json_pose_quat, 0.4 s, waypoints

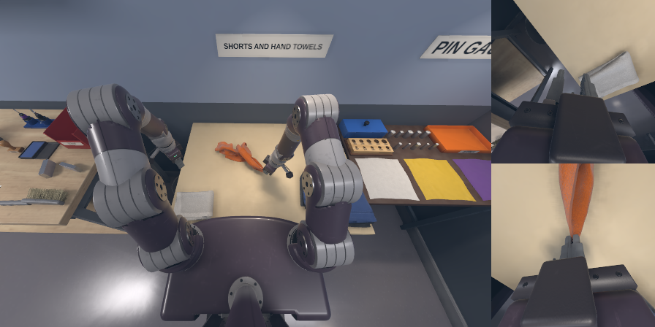R 431 -110 860, 14 21 -97, 82 -57 0, 3. L 422 314 961, 2 0 -100, -71 -71 -1, 34. Base. Head 0 58. Camera 12 1 1608, 53 0 -85, 0 -100 0
{"right": {"position": [0.431, -0.110, 0.860], "rotation": [0.060, -0.880, -0.458, -0.111], "gripper": 0.003}, "left": {"position": [0.422, 0.314, 0.961], "rotation": [0.005, -0.924, 0.382, -0.007], "gripper": 0.034}, "base": [0.000, 0.000, 0.000], "head": [-0.001, 1.011]}

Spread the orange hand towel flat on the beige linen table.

{"right": {"position": [0.430, -0.109, 0.859], "gripper": 0.000}, "left": {"position": [0.421, 0.315, 0.961]}}
